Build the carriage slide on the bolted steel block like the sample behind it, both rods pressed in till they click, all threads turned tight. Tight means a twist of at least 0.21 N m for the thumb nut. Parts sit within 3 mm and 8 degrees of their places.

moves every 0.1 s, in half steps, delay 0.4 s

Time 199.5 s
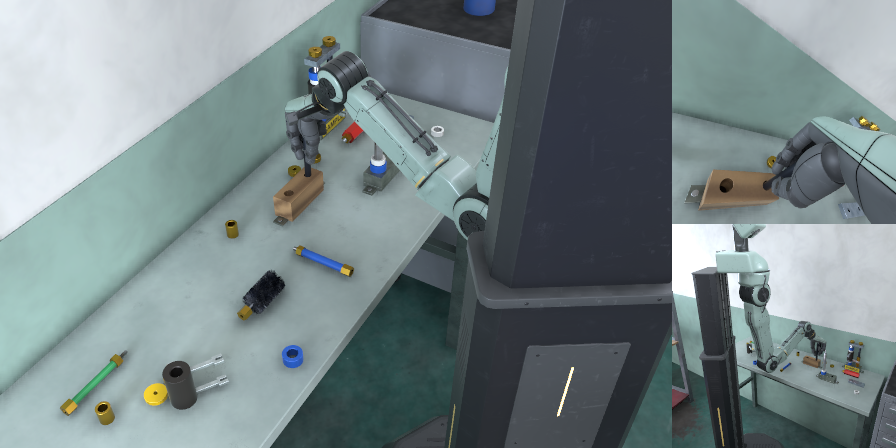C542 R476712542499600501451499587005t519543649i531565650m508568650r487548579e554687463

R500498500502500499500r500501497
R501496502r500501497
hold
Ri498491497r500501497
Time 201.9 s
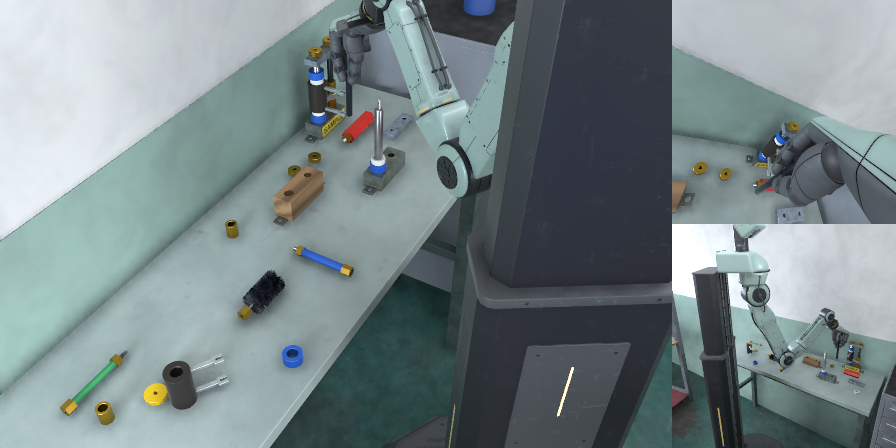C542 R501685572499600501452498588002t520545649i531564650m508568649r486551567e550681486

R519538473
R508532488
R503518497
hold
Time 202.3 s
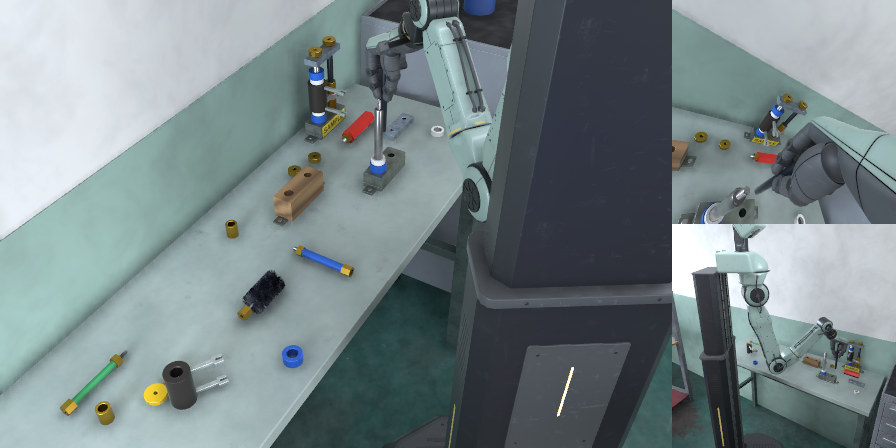C542 R518694566499600502453498588002t520545649i531564650m508568649r486551567e559686473

hold
R500498500
hold
hold
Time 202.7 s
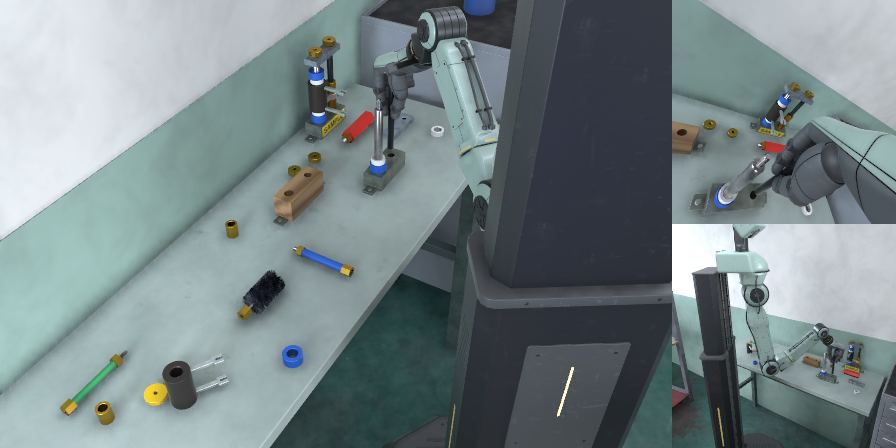C542 R520701562499600502453498588002t520545649i531564650m508568649r486551567e562687466

hold
hold
R499500498
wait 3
R501508497498500501500
R502520495
